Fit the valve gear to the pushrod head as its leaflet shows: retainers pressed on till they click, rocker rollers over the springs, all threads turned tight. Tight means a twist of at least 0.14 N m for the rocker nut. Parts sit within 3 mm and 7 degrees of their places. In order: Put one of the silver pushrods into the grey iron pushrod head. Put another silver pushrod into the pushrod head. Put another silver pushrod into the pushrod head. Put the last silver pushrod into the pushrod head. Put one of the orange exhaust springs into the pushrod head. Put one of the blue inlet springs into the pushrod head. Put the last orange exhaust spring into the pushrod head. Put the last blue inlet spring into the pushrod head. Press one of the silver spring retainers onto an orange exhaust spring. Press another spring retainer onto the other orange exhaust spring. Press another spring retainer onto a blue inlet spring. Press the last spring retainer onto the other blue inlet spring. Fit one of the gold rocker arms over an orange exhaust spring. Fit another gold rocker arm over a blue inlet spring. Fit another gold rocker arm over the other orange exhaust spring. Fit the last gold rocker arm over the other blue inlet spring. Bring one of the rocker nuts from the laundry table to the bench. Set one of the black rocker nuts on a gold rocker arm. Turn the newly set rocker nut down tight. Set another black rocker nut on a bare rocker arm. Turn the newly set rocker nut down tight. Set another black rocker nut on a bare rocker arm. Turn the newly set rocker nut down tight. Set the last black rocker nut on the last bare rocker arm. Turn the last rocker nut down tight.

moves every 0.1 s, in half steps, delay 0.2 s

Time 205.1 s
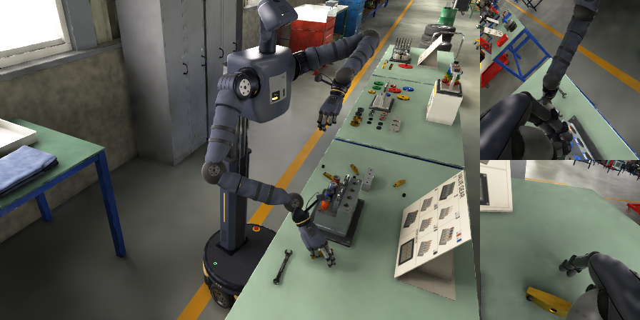C532 R581737477534594508536495407096t515488623i524605624m506606625r490540566l479539559e479673512 L588653569500600500556500583000t515457624i524448625m506449625r490459560l479460555e645583652

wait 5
R500494500
R500480500
R500470500
R500466500
R500464500500498502500e494482481
R500460500499492506500
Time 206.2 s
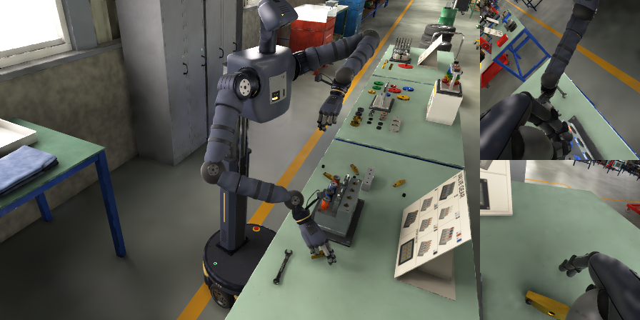C532 R581733477534594508536495407096t515488623i524605624m506606625r490540566l479539559e478672511 L588653569500600500556500583000t515457624i524448625m506449625r490459560l479460555e645583652

R500460500497486508500
R502464500495480511500
R502468500494474515500
R502470500492472517500
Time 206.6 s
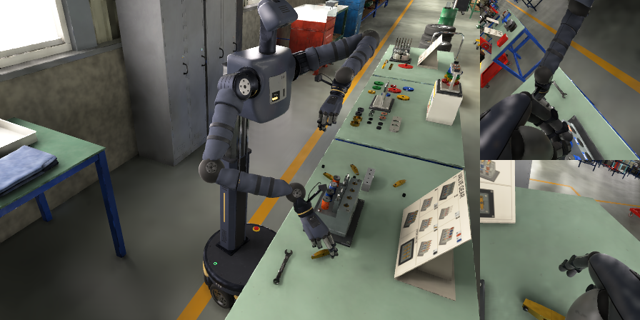C532 R581725477530595508541495409096t515488623i524605624m506606625r490540566l479539559e477667506 L588653569500600500556500583000t515457624i524448625m506449625r490459560l479460555e645583652

R504474500490472515500
R504476500490472515500
R502478502490472515500
R502478502488472513500
